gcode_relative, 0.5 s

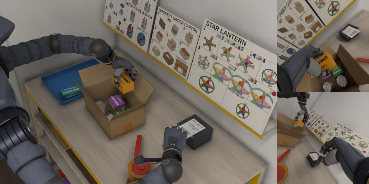R 564 -326 1061, 39 51 -77, 47 61 64, 11, tips 15 34 124, 21 60 126, 4 60 125, -13 60 122, -28 62 110. L 572 43 1076, 0 0 -100, -100 -4 0, 49, tips 15 -13 125, 21 -77 125, 4 -77 126, -13 -76 122, -27 -76 109. Base. Camera 29 -1054 1993, 38 68 -62, 88 -48 0

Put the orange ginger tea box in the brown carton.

T1 G91 G1 X0.0 Y0.0 Z0.0 A0.0 B0.0 C0.0 S10.8
T2 G91 G1 X0.5 Y-1.8 Z-42.9 A0.0 B0.0 C0.0 S34.4
